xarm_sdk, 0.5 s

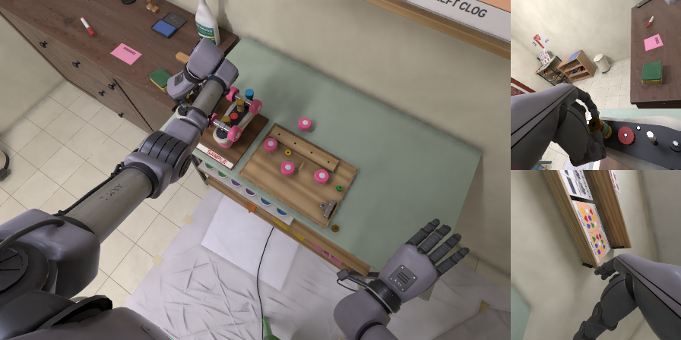R 444 -255 299, 75 -49 -44, 58 16 80, 96, tips 15 -12 123, 26 105 124, 5 106 125, -16 106 122, -40 102 103. L 529 519 157, 1 0 -100, 60 -80 1, 10, tips 15 -28 108, 22 -61 109, 5 -44 69, -11 -40 61, -27 -38 56. Base. Head 33 69. Camera 207 30 869, 30 20 -93, 54 -84 0
right.set_servo_cartesian([443.8, -255.5, 299.0, 118.9, 23.6, 69.5])
right.set_gripper_position(850)
right.move_thumb(15.0, -12.0, 123.1)
right.move_index(25.9, 105.4, 124.4)
right.move_middle(5.0, 106.2, 125.3)
right.move_ring(-16.1, 106.2, 121.7)
right.move_little(-39.7, 102.0, 103.2)
left.set_servo_cartesian([528.6, 519.2, 157.2, 179.6, -0.2, 36.7])
left.set_gripper_position(85)
left.move_thumb(15.3, -27.6, 108.3)
left.move_index(22.1, -60.8, 108.8)
left.move_middle(5.0, -43.5, 68.9)
left.move_ring(-11.4, -40.3, 61.1)
left.move_little(-27.1, -37.7, 55.7)
base.move(0.0, 0.0, 0.0)
head.move(32.9, 68.8)

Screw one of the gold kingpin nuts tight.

right.set_servo_cartesian([443.8, -255.3, 298.9, 118.9, 23.6, 69.5])
right.move_ring(-16.1, 106.2, 121.8)
left.set_servo_cartesian([528.9, 520.5, 157.3, 180.0, -0.2, 16.5])
left.set_gripper_position(0)
left.move_thumb(16.4, -35.2, 106.0)
left.move_index(22.2, -54.2, 105.9)
left.move_middle(5.0, -43.6, 63.1)
left.move_ring(-11.4, -41.3, 57.4)
left.move_little(-27.2, -39.0, 51.7)
base.move(0.0, -0.2, 0.0)
head.move(32.8, 68.8)
